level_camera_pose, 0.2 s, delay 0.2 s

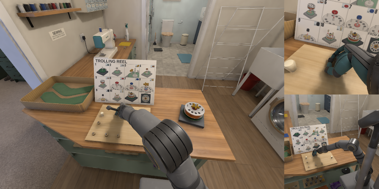R -160 555 489, -55 82 16, 27 0 96, 6, tips 15 26 90, 15 51 91, 5 37 55. Base. Camera 566, 0 64 76, 100 0 0
R460639372445582516527500596006t500500500i500500500m500500500 B500500500

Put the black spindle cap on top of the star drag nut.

R461628372445582516528500596000t500504499i501494498m500501498
